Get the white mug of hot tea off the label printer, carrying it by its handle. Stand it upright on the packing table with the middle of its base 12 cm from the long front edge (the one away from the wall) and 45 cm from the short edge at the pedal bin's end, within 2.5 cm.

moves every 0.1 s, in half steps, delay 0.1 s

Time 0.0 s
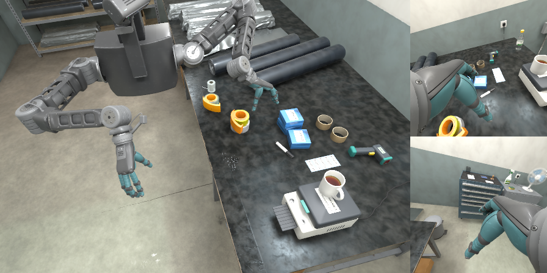C549 R440679365536593489488493401096t515488623i521606624m504606625r487607622e338655418 L557695468512594468408498460096t515512623i521394624m504394625r487393622e538626560

hold
R500504500 L500506500
R500518500e500518500 L500518500e500518500
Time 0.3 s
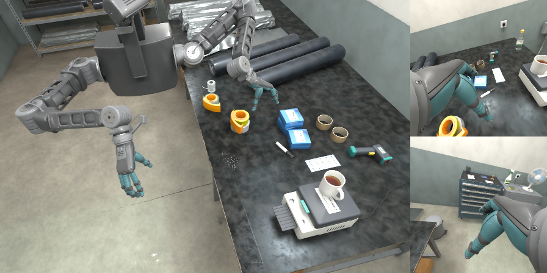C549 R440680365536593488488492401096t515488623i521606624m504606625r487607622e338655418 L557696468512594468408498460096t515512623i521394624m504394625r487393622e538626560

R500536500e500536500 L500534500e500536500
R500550500e500548500 L500548500e500546500
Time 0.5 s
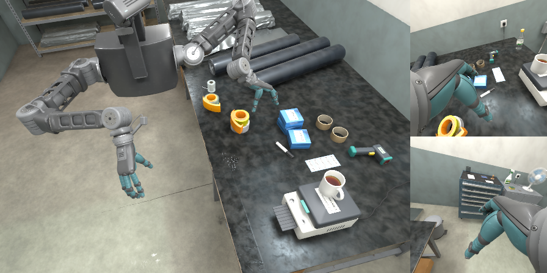C549 R440684365536593489488493401096t515488623i521606624m504606625r487607622e338659418 L557699468512594468408498460096t515512623i521394624m504394625r487393622e538630560

R500554500e498548499 L500554500e502546496
R500550500e500548500 L500550500e501544498
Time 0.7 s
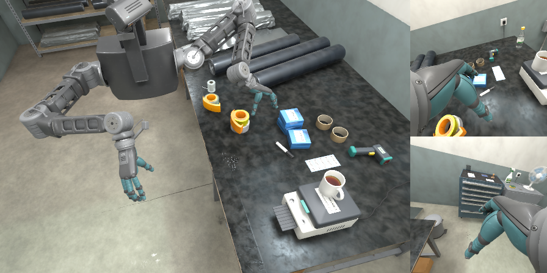C549 R440689365536593489488492401096t515488623i521606624m504606625r487607622e338664418 L557705468512594468408498460096t515512623i521394624m504394625r487393622e538635559

R500544500e500544500 L500544500e500544500
R500544500e500544500 L500542500e500544500
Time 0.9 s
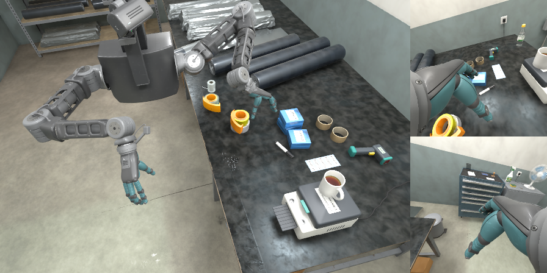C549 R440694365536593488488492401096t515488623i521606624m504606625r487607622e338669418 L557710468512594468408498460096t515512623i521394624m504394625r487393622e538639559

R500538500e500540500 L500538500e499544502
R500524500e502532501 L500524500e496536505
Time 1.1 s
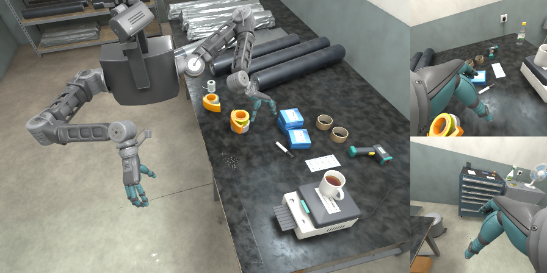C549 R440698365536593489488493401096t515488623i521606624m504606625r487607622e338673418 L557714468512594468408498460096t515512623i521394624m504394625r487393622e538644560

hold
R500500500
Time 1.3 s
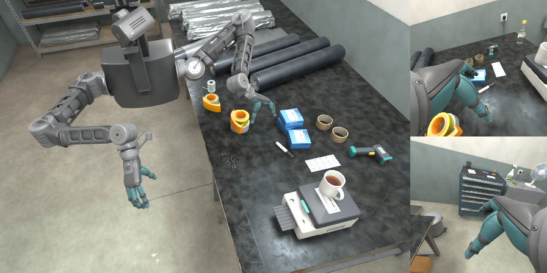C549 R440700365536593489488493401096t515488623i521606624m504606625r487607622e338675418 L557715468512594468408498460096t515512623i521394624m504394625r487393622e538646560

hold
hold
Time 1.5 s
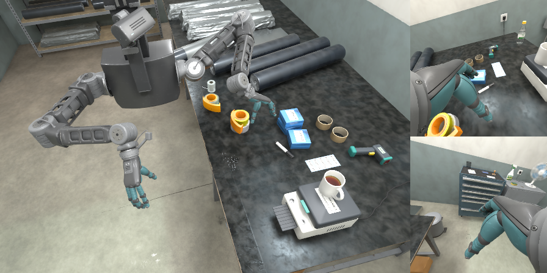C549 R440699365536593489488493401096t515488623i521606624m504606625r487607622e338675418 L557715468512594468408498460096t515512623i521394624m504394625r487393622e538646560

hold
B500501502
B500504509
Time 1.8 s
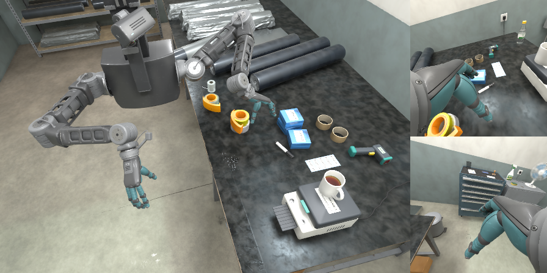C549 R440699365536593489488493401096t515488623i521606624m504606625r487607622e339675418 L557715468512594468408498460096t515512623i521394624m504394625r487393622e538646560

B500509520
B499514531
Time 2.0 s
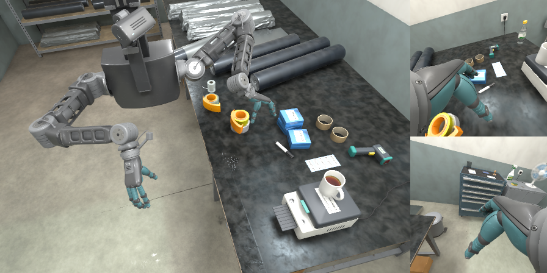C549 R443699365536593489489492401096t515488623i521606624m504606625r487607622e343675417 L558715470512594468409498458096t515512623i521394624m504394625r487393622e538646564

B499519542
B501524552
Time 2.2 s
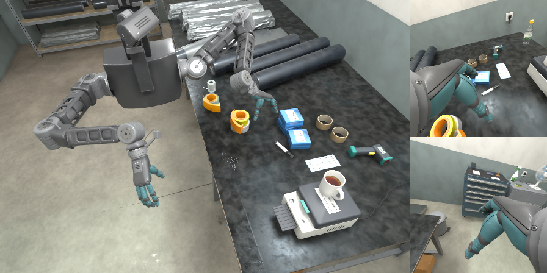C549 R454699368537593491494493400096t515488623i521606624m504606625r487607622e352675414 L564715478514594468411498454096t515512623i521394624m504394625r487393622e539646572

B502529560
B503532567
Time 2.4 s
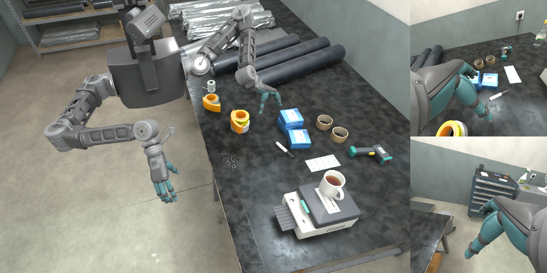C549 R471699372537593494502493400096t515488623i521606624m504606625r487607622e368675410 L572715491516594470415498447096t515512623i521394624m504394625r487393622e540646583

B505535573
B507537578
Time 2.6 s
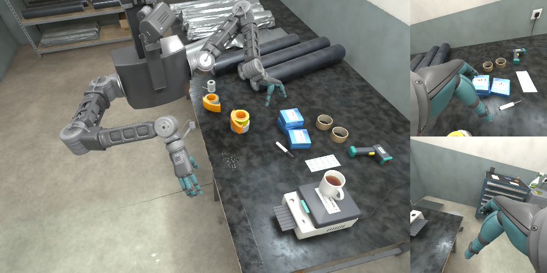C549 R493699380538593498513493401096t515488623i521606624m504606625r487607622e387675406 L581715508519594471421498439096t515512623i521394624m504394625r487393622e540646597

B509538581
B511538582
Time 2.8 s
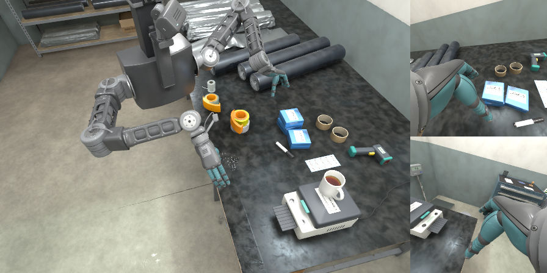C549 R517699390538593502524493403096t515488623i521606624m504606625r487607622e409675403 L590715528523594474429498430096t515512623i521394624m504394625r487393622e539646611

B514537581
B516535579
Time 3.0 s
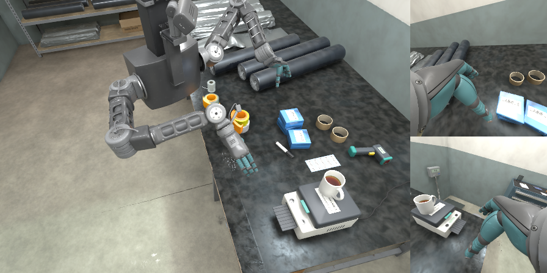C549 R542699403537593507535493407096t515488623i521606624m504606625r487607622e433675402 L597715548526594477438498422096t515512623i521394624m504394625r487393622e536646624

B517532575
B517529570
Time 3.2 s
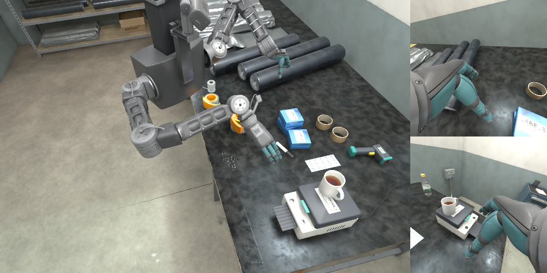C549 R563699416536593511546493411096t515488623i521606624m504606625r487607622e454675403 L601715567528594480447498415096t515512623i521394624m504394625r487393622e532646635

B516525563
B515521555
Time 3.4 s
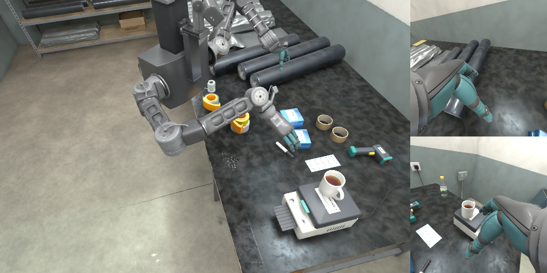C549 R581699430535593515555493417096t515488623i521606624m504606625r487607622e473675405 L603715584530594483456498410096t515512623i521394624m504394625r487393622e528646644

B514516545
B511512535
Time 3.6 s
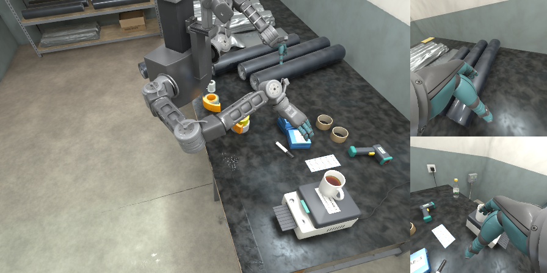C549 R593699441534593517561493421096t515488623i521606624m504606625r487607622e486675407 L604715596531594485463498407096t515512623i521394624m504394625r487393622e524646649

B507508524
B504504513
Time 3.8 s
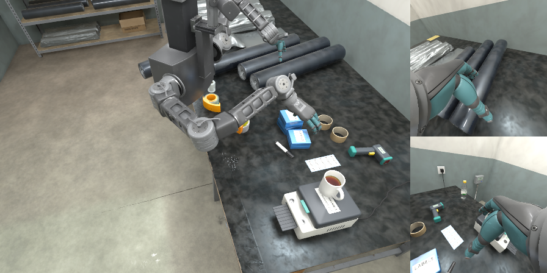C549 R601699447533593519565492424096t515488623i521606624m504606625r487607622e493675409 L604715603532594487467498405096t515512623i521394624m504394625r487393622e522646652

hold
hold
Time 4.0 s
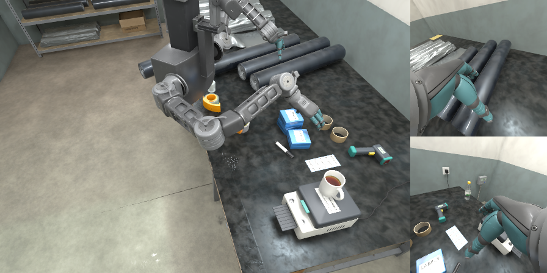C549 R603699449533593519566493425096t515488623i521606624m504606625r487607622e495675409 L604715605532594487469498405096t515512623i521394624m504394625r487393622e522646652

hold
hold
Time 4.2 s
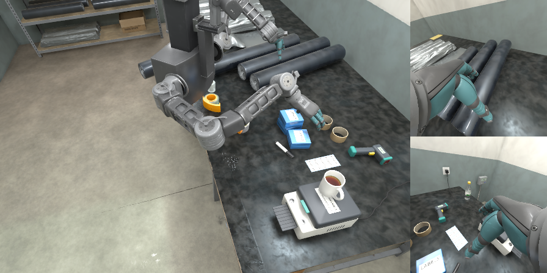C549 R602699449533593519566492425096t515488623i521606624m504606625r487607622e495675409 L603715604532594487469498405096t515512623i521394624m504394625r487393622e522646652

hold
hold
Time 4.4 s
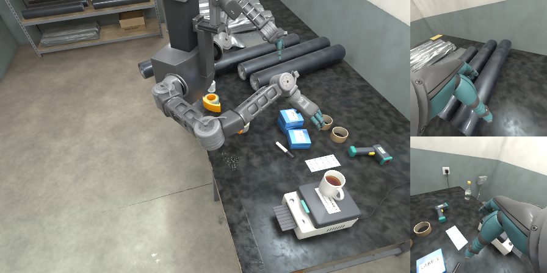C549 R602699449533593519566493425096t515488623i521606624m504606625r487607622e495675409 L604715605532594487469498405096t515512623i521394624m504394625r487393622e522646652

hold
hold
